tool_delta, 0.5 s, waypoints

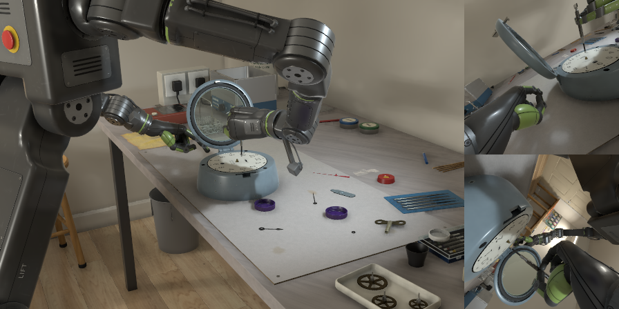R 2 392 1357, -14 7 99, -98 10 -15, 0, tips 19 36 106, 19 52 107, 7 45 63, -10 43 56, -22 42 51. L -149 528 1491, 36 93 -9, -88 31 -36, 0, tips 33 -78 94, 29 -110 122, 5 -40 64, -10 -38 59, -22 -37 54. Base. Camera 554, -1 33 94, 100 4 0

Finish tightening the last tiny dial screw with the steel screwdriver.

R496550517447494496500t502513494i504486488m500500500r500500499l501499501 L500500500t500500500i500500500m500501501r500500500l500500500
